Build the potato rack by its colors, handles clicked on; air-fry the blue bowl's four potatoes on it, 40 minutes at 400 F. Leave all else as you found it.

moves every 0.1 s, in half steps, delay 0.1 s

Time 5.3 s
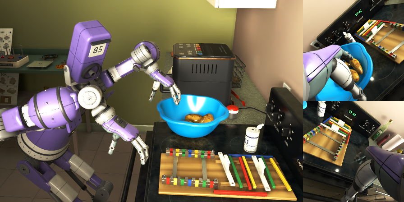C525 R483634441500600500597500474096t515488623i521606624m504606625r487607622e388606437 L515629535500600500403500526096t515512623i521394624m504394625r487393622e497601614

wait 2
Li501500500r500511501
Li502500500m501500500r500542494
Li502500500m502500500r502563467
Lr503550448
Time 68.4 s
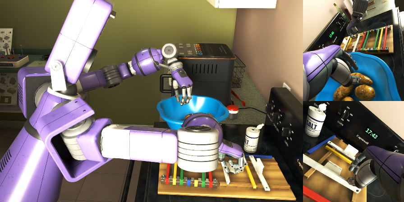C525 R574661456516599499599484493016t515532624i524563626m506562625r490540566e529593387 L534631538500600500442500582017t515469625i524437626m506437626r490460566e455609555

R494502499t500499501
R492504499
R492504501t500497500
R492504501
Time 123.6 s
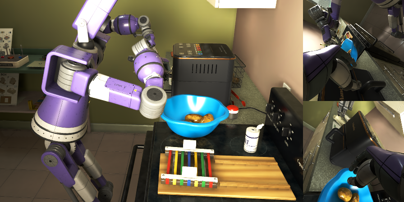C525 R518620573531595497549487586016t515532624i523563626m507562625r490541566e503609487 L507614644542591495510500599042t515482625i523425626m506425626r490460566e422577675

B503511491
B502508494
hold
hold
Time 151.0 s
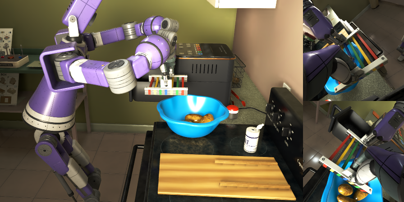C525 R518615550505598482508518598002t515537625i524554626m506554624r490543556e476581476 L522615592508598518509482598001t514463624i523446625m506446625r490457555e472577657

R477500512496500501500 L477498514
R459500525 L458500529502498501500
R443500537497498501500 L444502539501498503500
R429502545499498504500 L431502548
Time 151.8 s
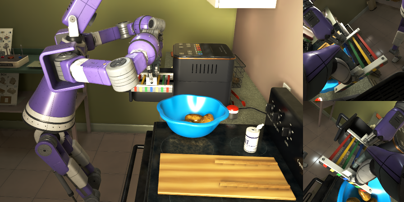C525 R498616565503598481507519598002t515537625i523554626m506554624r490543556e480579482 L502616607506598517509482598001t514463624i523446625m506446625r490457555e457579678

R488500593499498502500e545482579 L485500596501498503500e447508549
R504502595e546488588 L503498597e452508540
R513500594e539488590 L514498596502498501500e462506528
R517500593498498499500e534490592 L517500595e468506523
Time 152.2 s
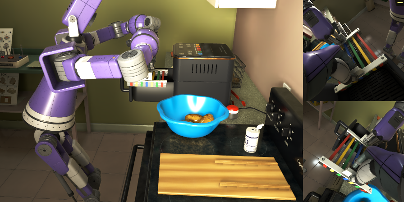C525 R497617586502598481506519598002t514537625i523554626m506554624r490543556e489576499 L500616628504598517508482598001t514462624i523446625m506446625r490457555e447581687

R517498593e527490594 L516498597e471504520
R517502595e523494595 L516500597502498501500e474504517
R517498593500498500500e517496595 L516496597
R517500587e510496589 L514498590
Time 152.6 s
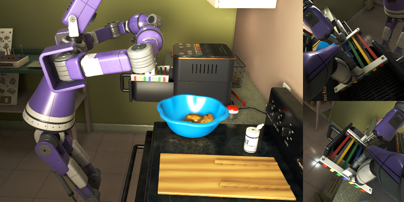C525 R500616603503598481506519598002t514537625i523554626m506554624r490543556e494575518 L503616645504598517507483598001t514462624i523446625m506446625r490457555e442582690

R515500580e504496581 L513498581
R512500562498498499500e500496567 L512498564503498499500
R509500545e499498552 L509498547
R507502531e498498535 L506498533
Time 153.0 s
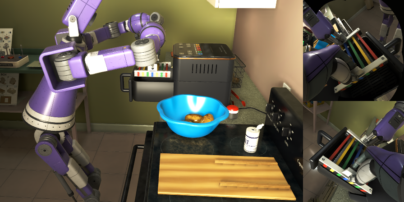C525 R503617618503598481504519598002t514537625i523554626m506554624r490543556e494574532 L505617660504598517506483598001t514462624i523446625m506446625r490457555e440583691

R504504526 L504500528
R503510518 L502508520
R501516509 L503516511
R502522501 L501520503
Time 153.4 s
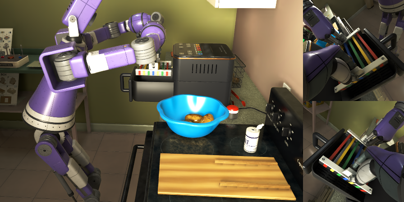C525 R504618623503598481504519598002t514537625i523554626m506554624r490543556e494575536 L506618665504598517506483598001t514462624i523446625m506446625r490457555e440583691

R501524498 L500522500
R501522498 L500520500
R501520498 L500518500
R501514498 L501512498
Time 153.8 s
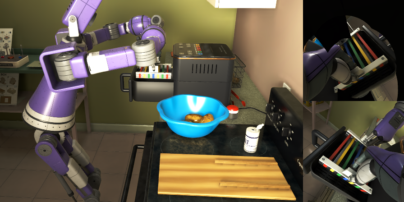C525 R504623623503598481504519598002t514537625i523554626m506554624r490543556e495578536 L506622666504598517506482598001t514462624i523446625m506446625r490457555e439585692

hold
R499500496
hold
hold
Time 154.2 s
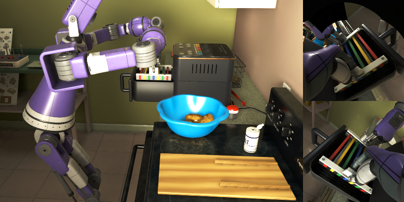C525 R504624623503598481504519598002t514537625i523554626m506554625r490543556e495578536 L506624666504598517506482598001t514462624i523446625m506446625r490457555e439586692

R501512498 L500510500
R501524498t498518494i497486494 L500524500
R499540497 L500540500502500501500
R499548497 L501546498
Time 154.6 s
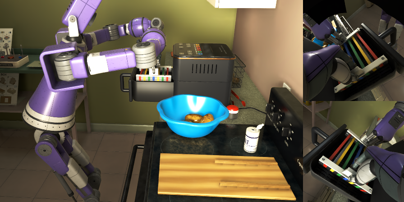C525 R504627623503598481504519598002t514537625i523554626m506554624r490543556e495581536 L506627666504598517506482598001t514462624i523446625m506446625r490457555e439587692

R499554497 L499550497
R501554496e503522499 L499552497
R501552496e501520498 L499550497e497512501
R501548498e500522500 L500546500e497510501
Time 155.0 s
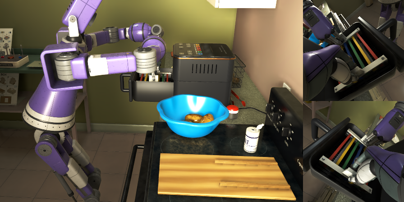C525 R504638623503598481504519598002t514537625i523554626m506554625r490543556e496586535 L506638666504598518506482598001t514463624i523446625m506446625r490457555e438591692

R499540497e499520502 L500538500e498508499
R499532497e499516502 L500530500
R499520497e500510500 L501518498t499482493m500509496
R501516498e500506500 L501514498
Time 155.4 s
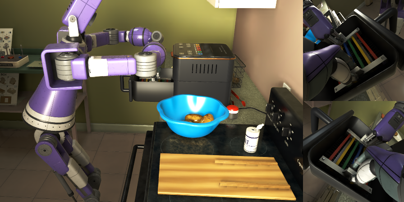C525 R504645623503598481504519598002t514537625i523554626m506554625r490543556e496589535 L506645666504598518506482598001t514462624i523446625m506446625r490457555e438593692

R501512498 L499510497
R501510498 L501506498
R499512497 L501508498
R499510497 L501508498
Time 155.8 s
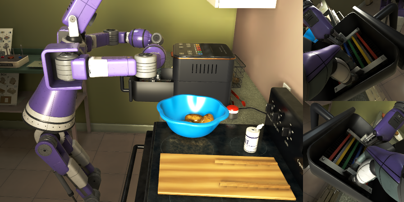C525 R504648623503598481504519598002t514537625i523554626m506554625r490543556e496591535 L506648666504598518506482598001t514462624i523446625m506446625r490457555e438594692

L500504500
hold
hold
R500500500 L498500499
R500504500500500500500t499514495i498489496m500495498 L500502500t499486495i499508497m500506497
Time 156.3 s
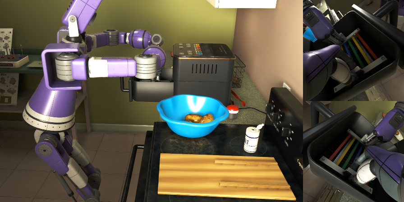C525 R504649623503598481504519598002t514537625i523554626m506554625r490543556e496591535 L506649666504598518506482598001t514462624i523446625m506446625r490457555e438594692

Rt500505499i499496499m500498499 L500504500t500495498i500502499m500502499
R499502497t500499500i500501500m500501500 Lt500501500i500499500m500499500
Ri500502500m500502500 Lt500501500i500498500m500498500
Rt500499500i500502500m500502500 Lt500501500i500498500m500498500
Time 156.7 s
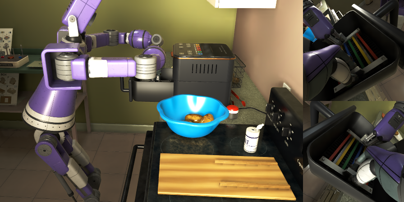C525 R504649623503598482505518598005t514535625i524555626m506555625r490543556e496591535 L506649665504598518506482598004t514464624i523445625m507445625r490457555e438594692

Rt500498500i500502500m500502500 Lt500502500i500497500m500497500
Rt500495499i500507499m500506500r500499501 Lt500505500i500494500m500493500r500501502
Ri500510499m500509500r500499505 Li500494500m500493500r500501505
Rt501497499i500506499m500506500r500497506 Lr500501506
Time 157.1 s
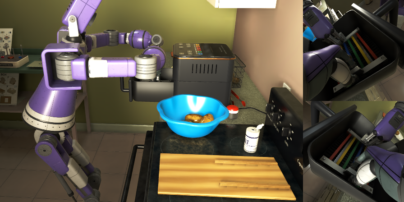C525 R504650623503598481505519598013t514532625i524560626m506560625r490543557e496591535 L506650666504598518506482598013t514468624i523440625m507440625r490457556e438594692

Rt501499500i500501500m500501501r500498507 Lm500499500r500501505
Rr500499505 Lt501500500r500501505
L500498500r500501504
Lr500501503
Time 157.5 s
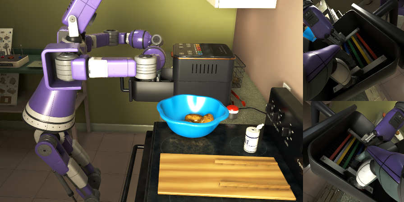C525 R504650623503598481504519598018t515530624i524563626m506563625r490540565e496591535 L506649666504598518506482598017t515469624i523437625m507437625r490459564e438594692

R500498500r500500501 L500498500
L500498500i501500500
R500494500 L500496500
R500492500 L500492500
R500482500 L500482500
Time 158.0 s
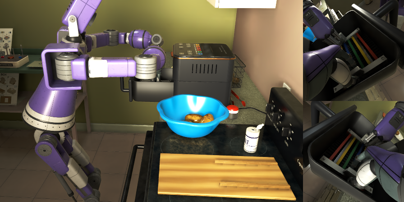C525 R504649623503598481504519598018t515530624i524563626m506563625r490540566e496591535 L506649666504598518506482598017t515469624i524437625m507437625r490460566e438594692

R500474500 L500472500
R499460502 L500460500
R499454502 L499454497
R500444508 L499444491
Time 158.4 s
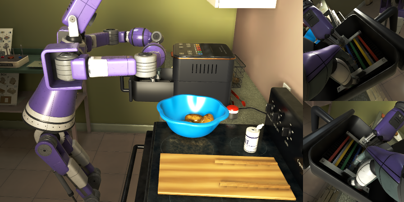C525 R504643623503598481505519598018t515530624i524563626m506563625r490540566e496587535 L506642665504598518506482598017t515469624i524437625m507437625r490460566e438592692

R501436511t500498500i500502500m500503500 L499436489
R503430499t500492500i500508500m500509500e497458503 L499432497e505470497
R505432476498500499500t500487500i500513500m500514500 L498434514498498499500
R509462436493502496500t500483500i500516500m500516500 L494450546490482497500
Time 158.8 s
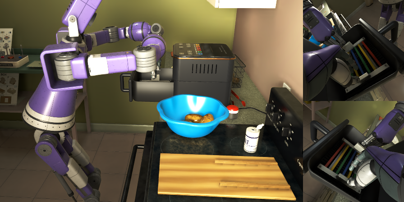C525 R505630623503598481504519598028t515526624i524568626m507568625r490540566e495580535 L506630665504598518506482598017t515469624i524437625m507437625r490460566e438587692

R512498401489504495500t500482500i500517500m500517500 L490472574482466497500
R519518378488506492500e497494401 L484486600477454493500
R525520378488506492500e491494401 L483492603476454490500
R538520376486506491500e485498405 L483494603478456489500
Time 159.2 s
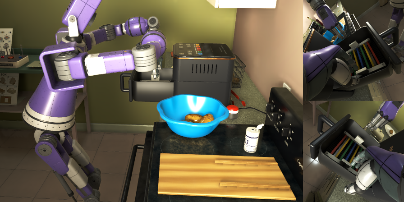C525 R508629603507596474508525596065t515507625i524587626m507587626r490540566e494578516 L504624680505600507481494598017t515469624i524437625m507437625r490460566e428588697

R546520385488506492500e482506417 L486494586482464490500
R561518389487506494500e481508427 L490496566488472492500
R570518394489504495500e481510440 L493498542491482495500
R580518397489504495500e482510449 L495500522
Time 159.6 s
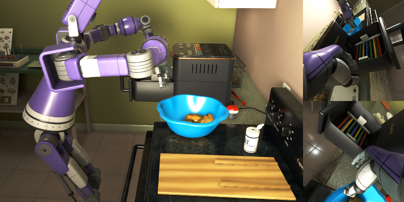C525 R518632579511593466514532594068t515505624i524587626m507588625r490540566e491580501 L501623696511599496459508591017t515469624i524437625m507437625r490460566e421588699

R581518400490504493500e484508457
R574530410489504495500
R565542420490504493500 L501500498500498500500
R546562441
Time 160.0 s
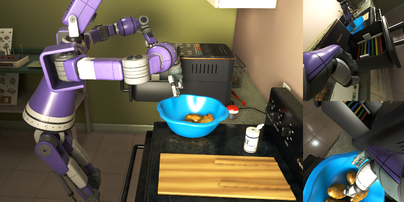C525 R534637559513590459517538591068t515505624i524587626m507588625r490540566e488583493 L501623697511599495457509590017t515469624i524437625m507437625r490460566e421589699

R532574458
R516568476
R508548488
R504526495
